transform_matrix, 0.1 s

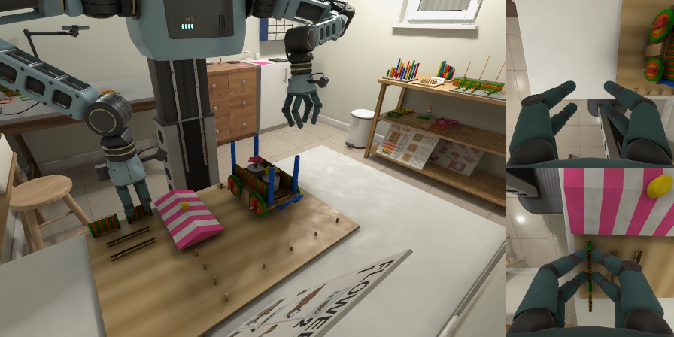R 290 -300 51, 0 0 -100, 100 -1 0, 2, tips 19 -10 131, 19 9 131, -19 9 131, -19 -10 131. L 325 199 161, 17 -1 -99, -1 -100 0, 38, tips 19 27 131, 19 -27 131, -19 -27 131, -19 27 131. Base. Camera 829 -360 429, -69 51 -51, 59 80 0
right matrix: 0.013 1.000 0.002 0.290 1.000 -0.013 0.000 -0.300 0.000 0.002 -1.000 0.051; gripper: 0.002; thumb: 0.019 -0.010 0.131; index: 0.019 0.009 0.131; middle: -0.019 0.009 0.131; ring: -0.019 -0.010 0.131
left matrix: 0.985 -0.012 0.169 0.325 -0.011 -1.000 -0.006 0.199 0.170 0.004 -0.986 0.161; gripper: 0.038; thumb: 0.019 0.027 0.131; index: 0.019 -0.027 0.131; middle: -0.019 -0.027 0.131; ring: -0.019 0.027 0.131
base: 0.000 0.000 0.000

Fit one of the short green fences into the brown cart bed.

right matrix: 0.014 1.000 0.004 0.290 1.000 -0.014 0.000 -0.300 0.000 0.004 -1.000 0.054; gripper: 0.000; thumb: 0.019 -0.001 0.128; index: 0.019 -0.004 0.125; middle: -0.019 -0.003 0.126; ring: -0.019 0.003 0.125
left matrix: 0.985 -0.012 0.170 0.325 -0.010 -1.000 -0.008 0.199 0.170 0.006 -0.985 0.161; thumb: 0.019 0.026 0.131; middle: -0.019 -0.026 0.131
